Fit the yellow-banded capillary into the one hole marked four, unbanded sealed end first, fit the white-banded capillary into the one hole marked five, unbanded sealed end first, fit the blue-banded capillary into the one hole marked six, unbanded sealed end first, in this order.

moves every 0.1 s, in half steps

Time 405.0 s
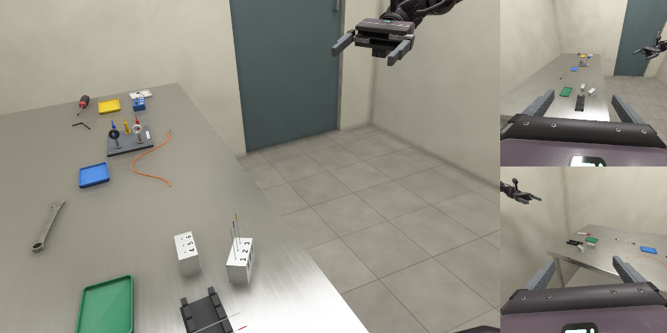C530 R553539423435523428425491565110e674496468 L520519254454524586589511545110e632503220

R503498500500500500460 L503498500
R500500494500502500460
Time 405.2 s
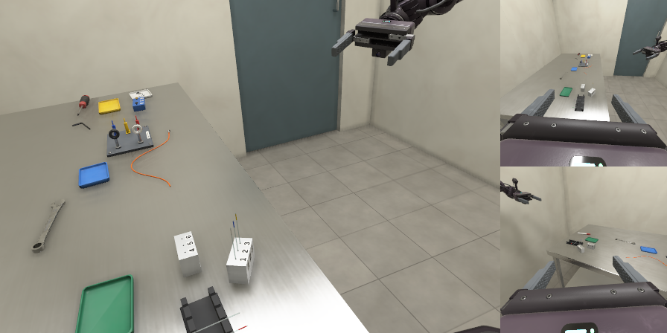C530 R553539423435523428425491565110e674496468 L520519254454524586589511545110e632503220

R495504483501504499460
R485510464501510496500
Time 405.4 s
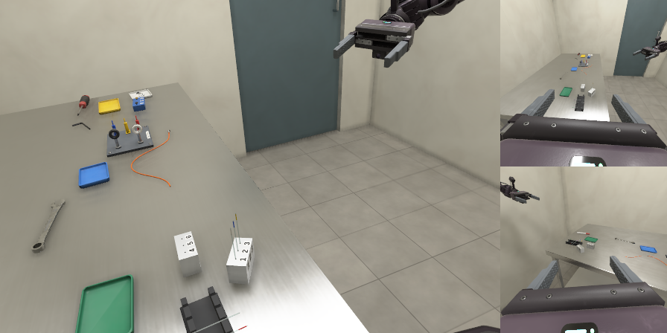C530 R552540420433524430426492567092e674497468 L520519254454524586589511545110e632503219

R476516443500516492460
R467520426500524489460
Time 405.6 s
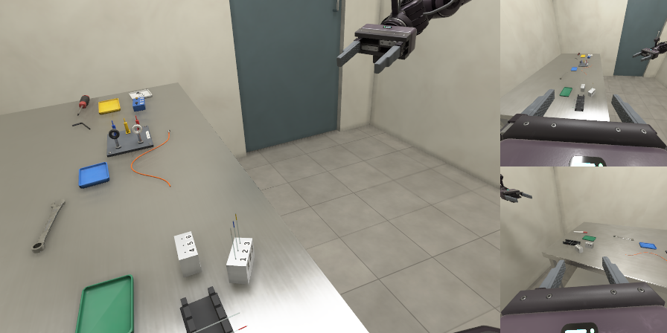C530 R548542413429527435431494572063e672499469 L520519254454524586589511545110e632503219

R462522417502530487460
R462524417503534486460
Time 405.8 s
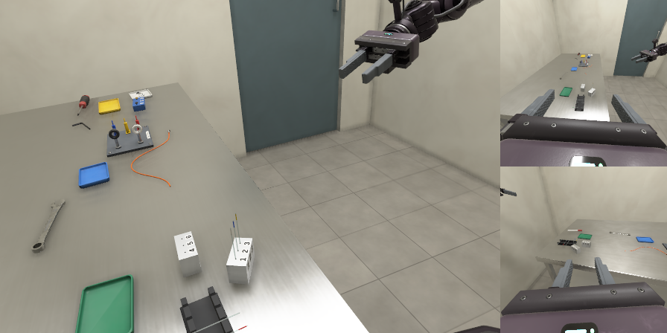C530 R544545403423531444440497580034e667504471 L520519254454524586589511545110e632503219

R466524422503534486466
R467522426503534486500
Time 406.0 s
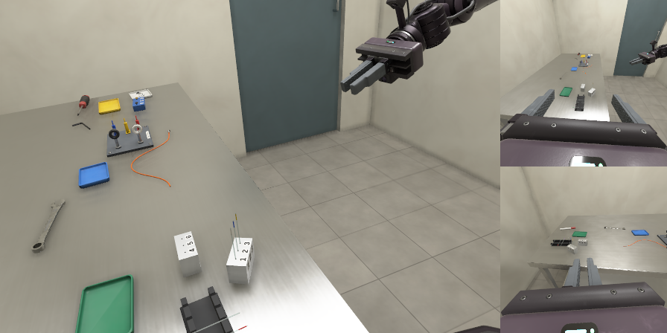C530 R540548395419536454451499587006e660513471 L520519254454524586589511545110e632503219

R470522429502536484500
R470522432502536484500e380584474
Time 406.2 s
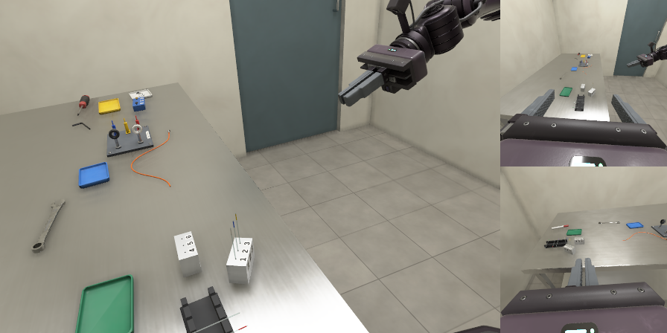C530 R536550387416541465463502593005e649523470 L520519254454524586589511545110e632503220

R470522432503534483500e368578458
R470520432505534485500e361578434
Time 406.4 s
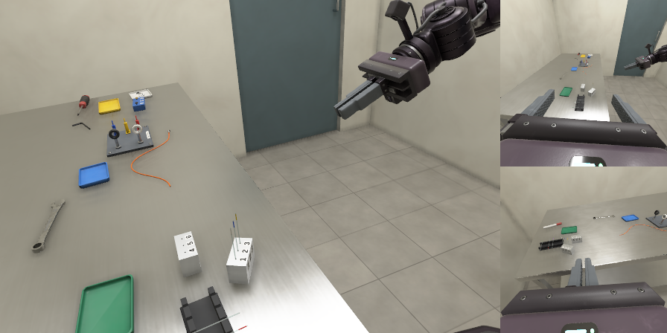C530 R532553379415547477475502597005e634531466 L520519254454524586589511545110e632503220

R471522430503534486500e363580404
R472520427503534486500e376592375
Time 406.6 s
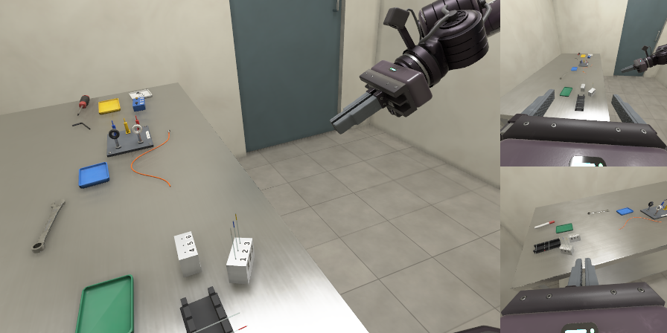C530 R529555371415551488488502599005e619540456 L520520254454524586589511545110e632503220

R470518429502532487500e408594350
R473520429502530487500e436576350
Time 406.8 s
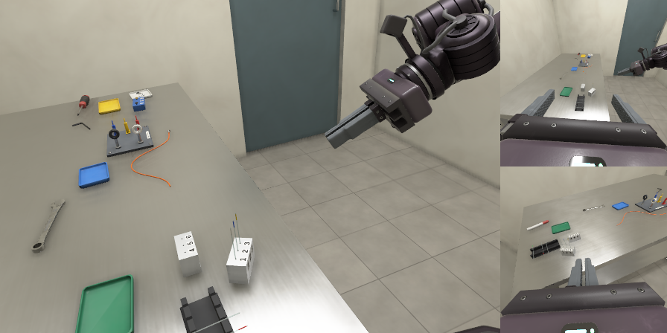C530 R525557362417556498500502600005e609550440 L520520254454524586589510545110e632503220

R474522427502528487500e446544366
R476522429503524489500e448512392
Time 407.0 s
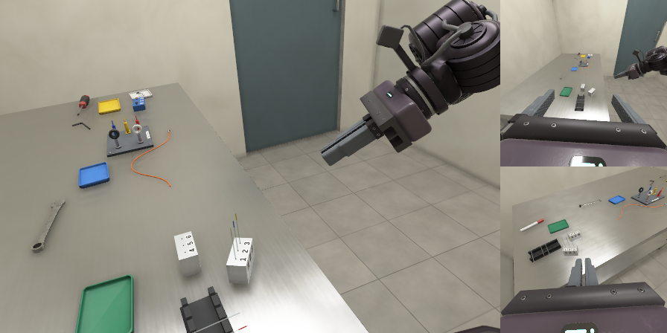C530 R522560354420559507510501600005e603555425 L520520254454524586589511545110e632503220

R480518439502516493500
R484512454500510497500
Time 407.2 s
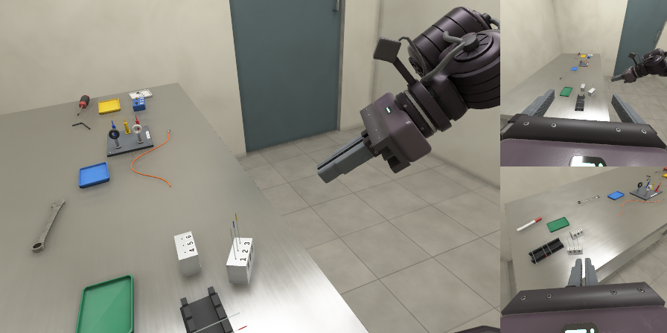C530 R519562347422561512515500599005e598555416 L520520254454524586589510545110e632503220

R491506473
R496502487
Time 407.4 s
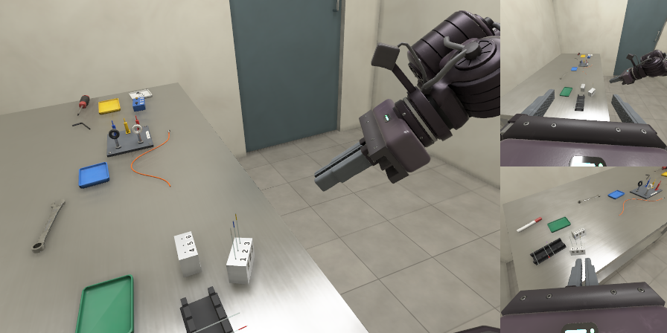C530 R518562345422561513516500599005e595553413 L520520254454524586589511545110e632503220

R500500494
hold
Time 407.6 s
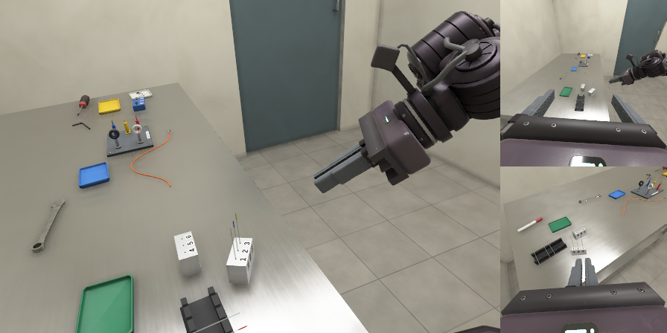C530 R518563344422561513516500599005e595553413 L520519254454524586589511545110e632503220

hold
hold
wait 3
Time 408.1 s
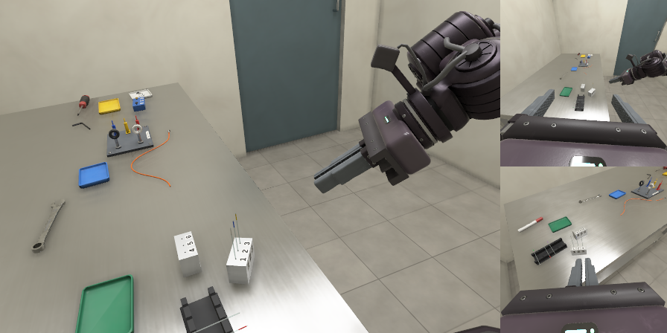C530 R518563344422561513516500599005e595553413 L520520254454524586589511545110e632503220

R506496503
hold
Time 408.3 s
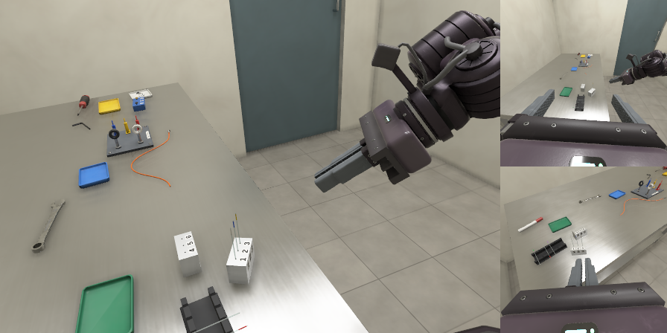C530 R519562345422561513516500599005e595553413 L520520254454524586589511545110e632503220

hold
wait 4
R491502503
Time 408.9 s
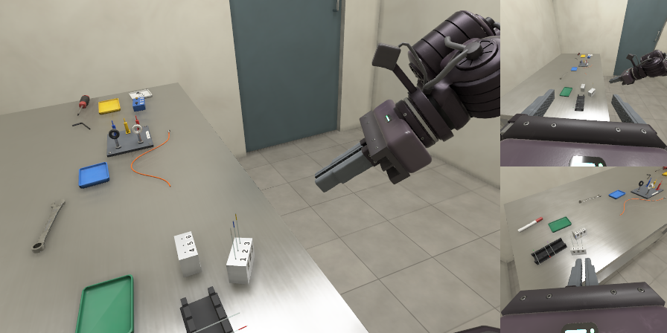C530 R519562345422561513516500599005e595553413 L520520254454524586589511545110e632503220

R476504504
R455508508
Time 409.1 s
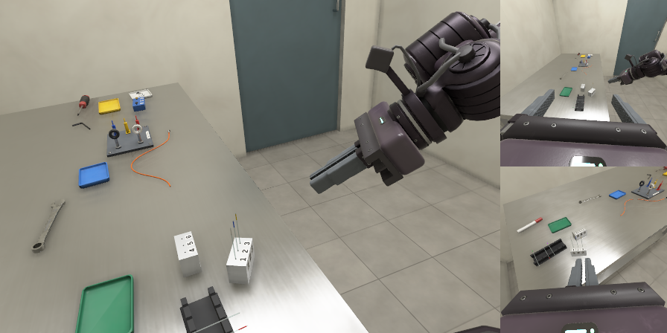C530 R516563345422561513516500599005e594551413 L520519254454524586589511545110e632503220

R435514507
R421518510500502500500
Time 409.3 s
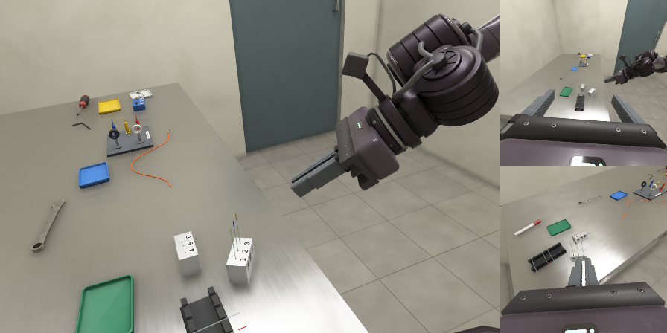C530 R508565346422561513516500599005e590547414 L520519254454524586589511545110e632503220

R418520510
R428532509
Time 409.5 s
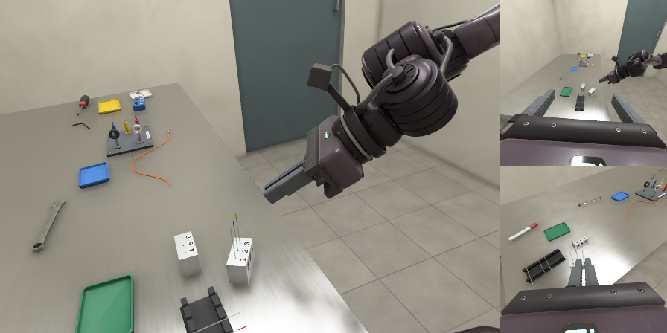C530 R499567347422561514518500598005e586541414 L520520254454524586589511545110e632503220

R442542509
R457544508
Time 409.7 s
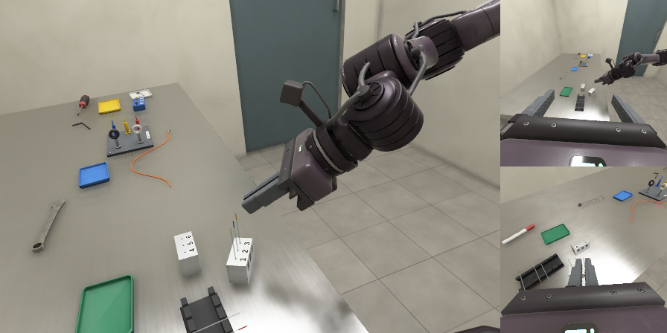C530 R492572347422562514518500598005e583536413 L520520254454524586589511545110e632503220

R470538507
R483526505
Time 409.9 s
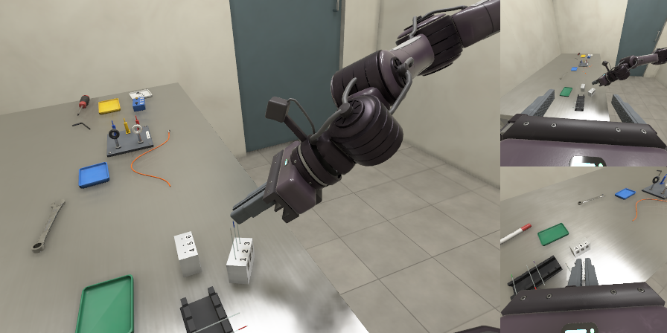C530 R488577348422561514518500598005e582534412 L520520254454524586589511545110e632503220

R491514503
R497506503
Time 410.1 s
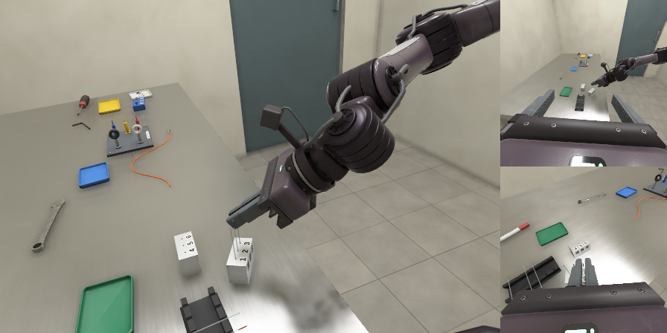C530 R486579348422561514517500598005e581534412 L520520254454524586589511545110e632503220

R501502501
hold
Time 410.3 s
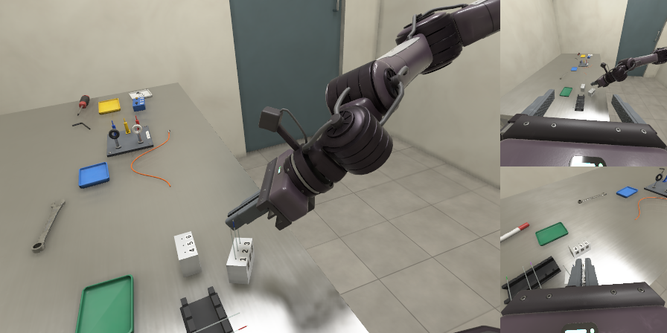C530 R486579348422561514517500599005e581534412 L520519254454524586589511545110e632503220

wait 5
R501498501500500500497
hold
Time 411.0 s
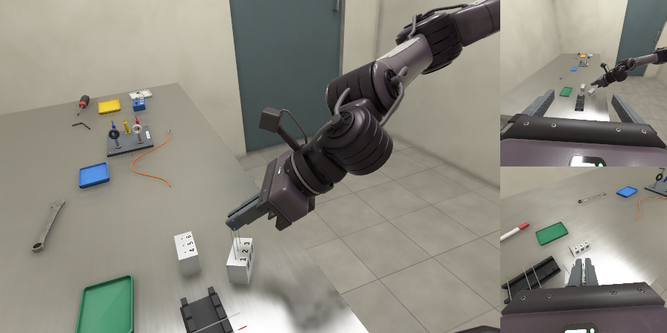C530 R486579348422561514517500599005e581534412 L520520254454524586589511545110e632503220

hold
hold
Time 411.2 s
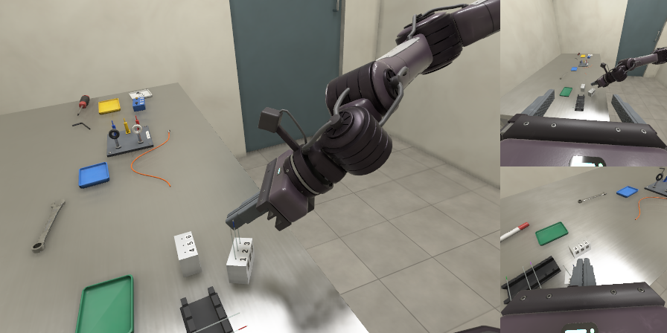C530 R486579348422561514517500599000e581534412 L520520254454524586589511545110e632503220

hold
hold
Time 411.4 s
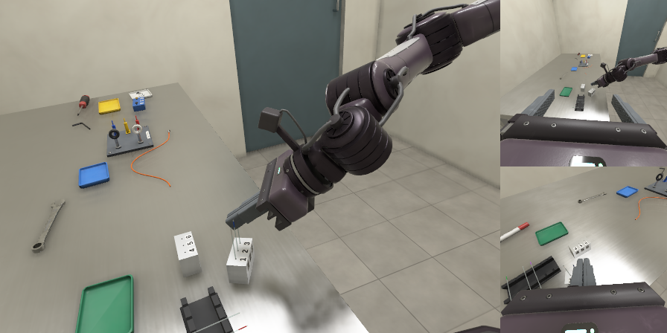C530 R486579348422561514517500599000e581534412 L520520254454524586589511545110e632503220

R504490501
R504482501
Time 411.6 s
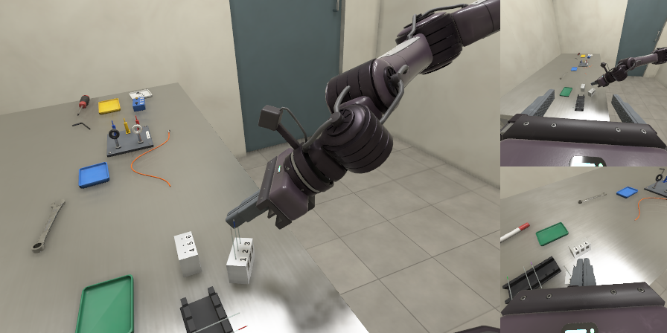C530 R486578348422561514517500599000e581534412 L520520254454524586589511545110e632503220

R501472501
R501462501
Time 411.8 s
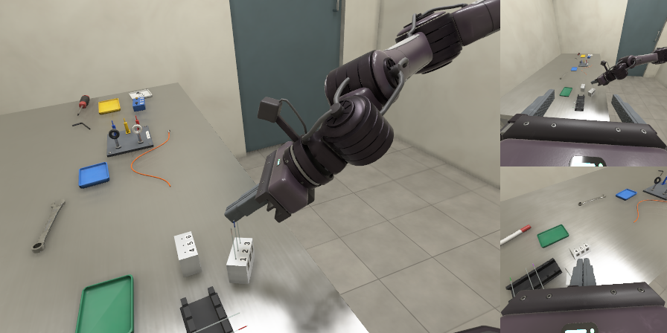C530 R486575348422561514517500599000e581534412 L520520254454524586589511545110e632503220

R503454500
R504452501
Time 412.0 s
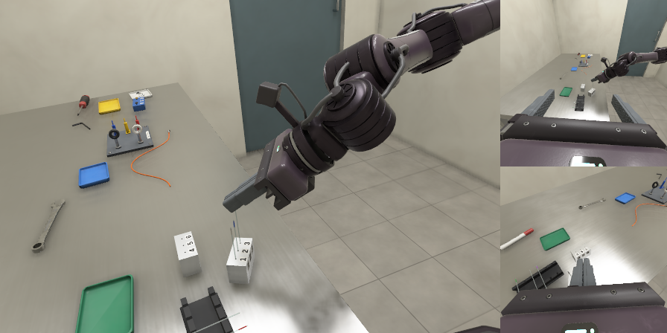C530 R486570348422561514517500599000e581533412 L520520254454524586589511545110e632503220

R506464503
R506478503500498500500
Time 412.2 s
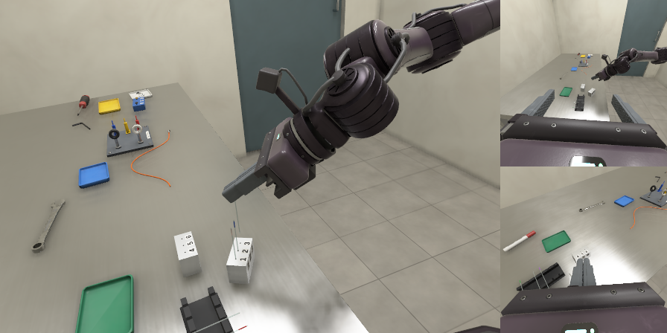C530 R487567349422562513517500599000e581533412 L520520254454524586589511545110e632503220

R507488502500486500500e505504517
R507492499500472500500
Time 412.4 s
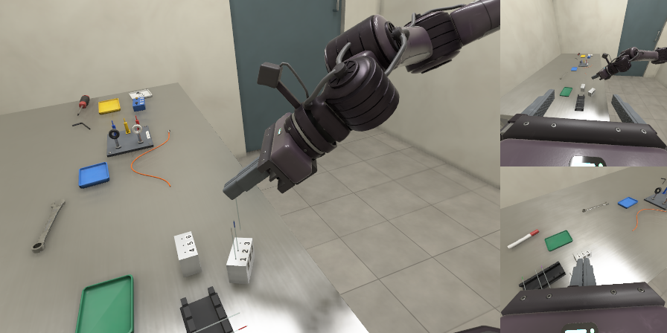C530 R487566348422562508509500600000e582534414 L520520254454524586589511545110e632503220

R507496499500468500500
R507496499500466500500
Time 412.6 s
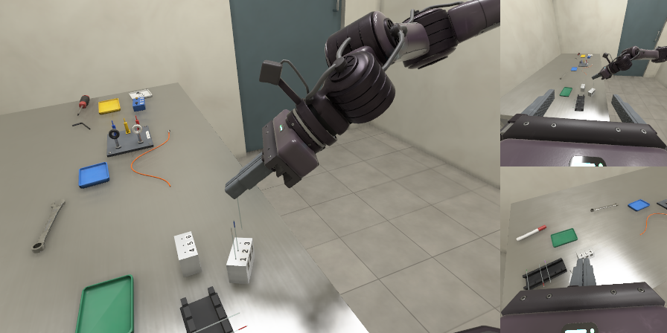C530 R488565348421562498497500600000e583533419 L520519254454524586589511545110e632503220

R507496496500466500500
R510496496500466500500
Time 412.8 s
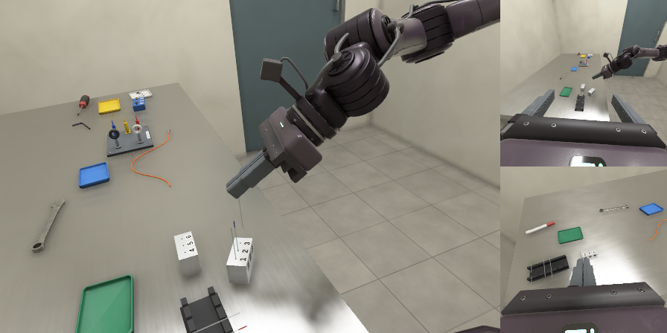C530 R488565348422562488484499599000e584531423 L520519254454524586589511545110e632503220

R509498497500468500500
R507498499499474501500
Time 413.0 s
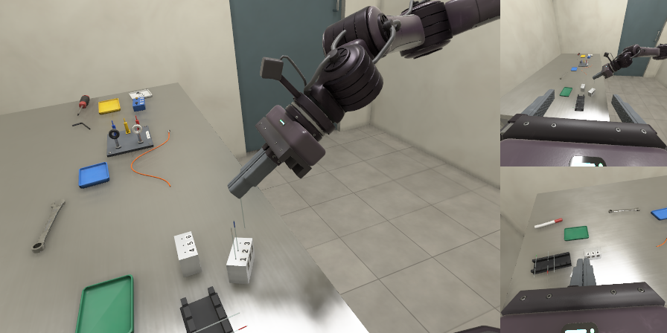C530 R489565347424562479472499596000e585530427 L520519254454524586589511545110e632503220

R506498500497484500500
R504498501499492499500
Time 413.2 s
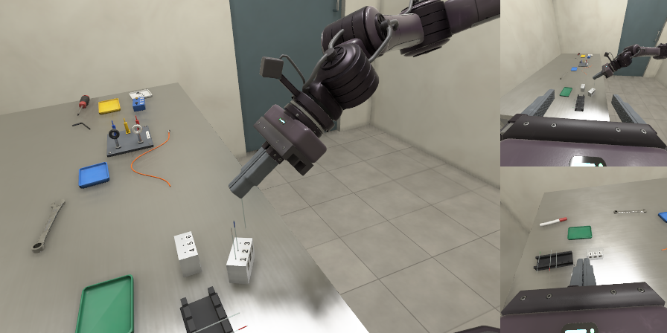C530 R489565347425561474468500595000e585530429 L520519254454524586589511545110e632503220

hold
hold
hold
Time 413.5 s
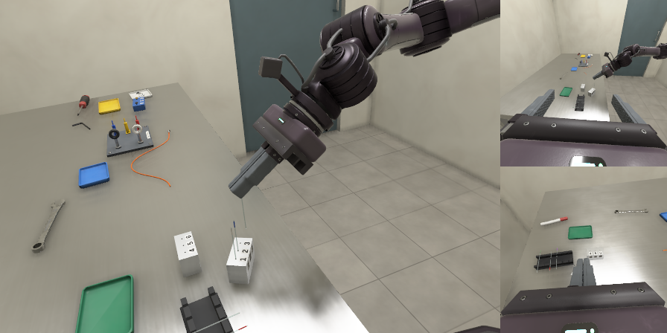C530 R489565347426562474467500594000e585530429 L520520254454524586589511545110e632503220

hold
hold
R493498501
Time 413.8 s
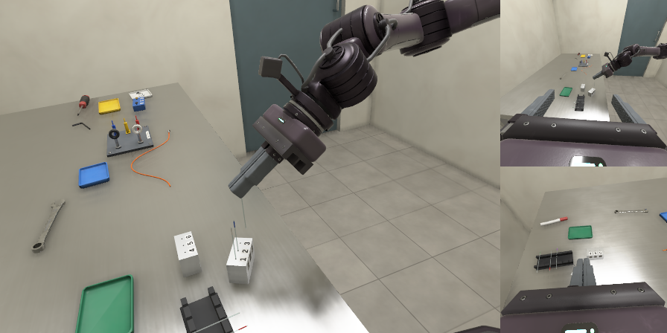C530 R489565347426562474467500594000e585530429 L520519254454524586589511545110e632503220

R479498498
R456500498
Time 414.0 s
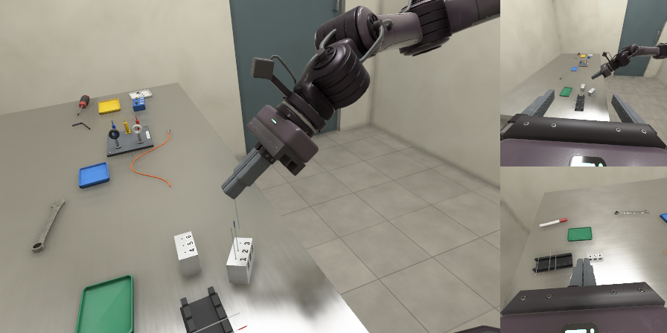C530 R485565347426562474467500594000e584529428 L520519254454524586589511545110e632503220

R438502499
R431504497
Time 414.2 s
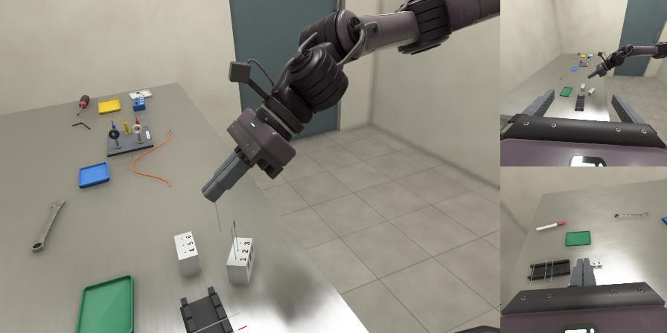C530 R477566346426562474467500594000e582527424 L520520254454524586589511545110e632503220

R434508495
R446516493
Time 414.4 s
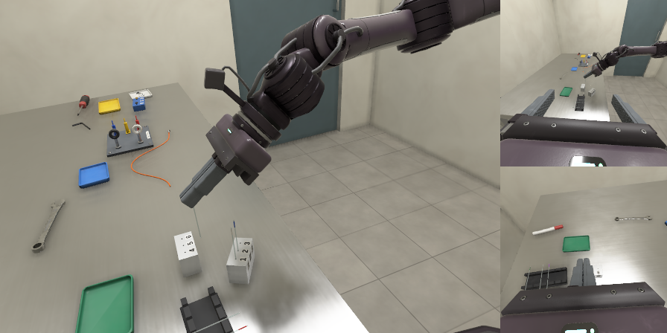C530 R470567346426562474467500594000e579525417 L520520254454524586589511545110e632503220

R463522494
R479518495
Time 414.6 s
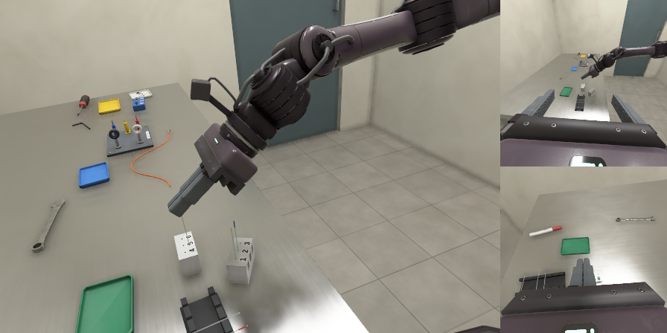C530 R466570345426562474467500594000e578525413 L520520254454524586589511545110e632503220

R489510497
R496504499
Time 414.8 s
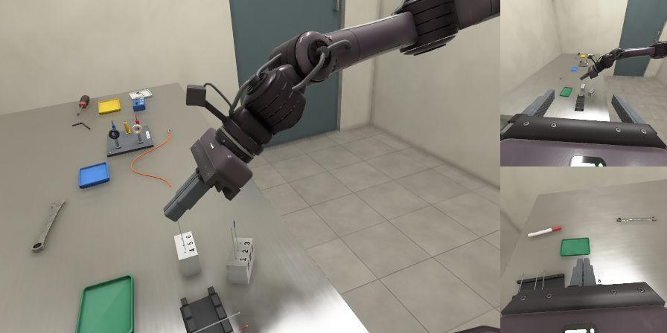C530 R465571344426562474467500594000e577524410 L520520254454524586589511545110e633503220

hold
hold
R504500501
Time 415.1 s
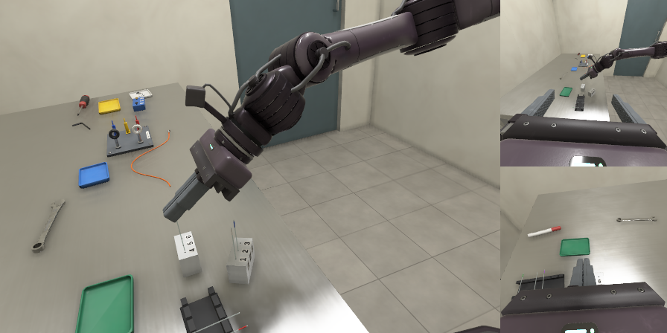C530 R465571344426562474467500594000e577524410 L520519254454524586589511545110e633503220

R501502501
R501502501
